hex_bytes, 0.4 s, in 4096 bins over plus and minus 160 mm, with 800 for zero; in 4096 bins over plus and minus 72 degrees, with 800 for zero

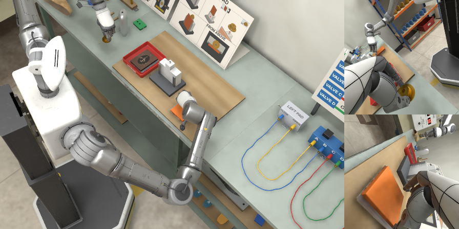R 116 1634 1057, 42 81 41, -65 -5 76, 71, tips 9 -8 134, 16 110 135, 7 47 80, -11 43 71. L -295 1563 1396, 0 100 0, -53 0 85, 13, tips 15 -29 134, 16 -68 136, 7 -48 68, -11 -47 60. Base. Camera 1677, 2 85 52, 100 -2 0

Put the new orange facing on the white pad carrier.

7F77FA86D80080080050D800800800800800800800800800800800800800800800800800800FFF800800800800800800800800800800800800800800800
